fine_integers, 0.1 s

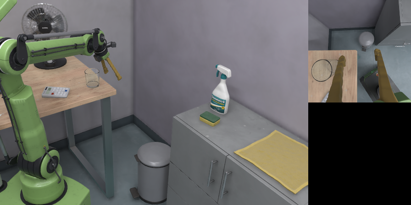R 634 -69 999, 37 -17 -91, -41 -91 1, 96. Camera -816 -789 1796, 81 27 -52, 33 -94 3
63394,-6862,99907,29214,-6167,6201,9600

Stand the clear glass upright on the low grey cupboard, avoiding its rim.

59976,-3585,101869,28976,-4847,8157,9600
